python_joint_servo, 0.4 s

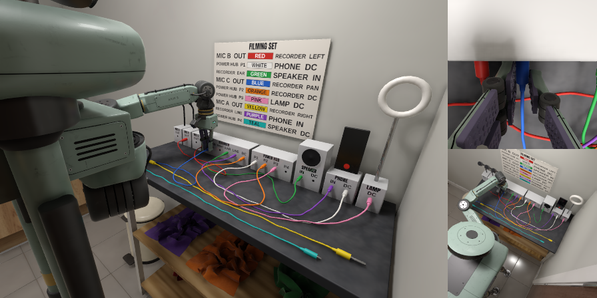R joints -72 100 78 97 -100 -96 -27, 717 196 905, 9 -1 -100, 1 -100 1, 13. Torso joints 584. Base. Camera 59 -414 1252, 73 58 -37, 63 -78 3
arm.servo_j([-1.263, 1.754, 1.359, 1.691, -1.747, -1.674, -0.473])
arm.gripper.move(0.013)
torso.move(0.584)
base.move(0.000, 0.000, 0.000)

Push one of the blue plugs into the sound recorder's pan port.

arm.servo_j([-1.249, 1.757, 1.365, 1.672, -1.737, -1.658, -0.469])
arm.gripper.move(0.000)
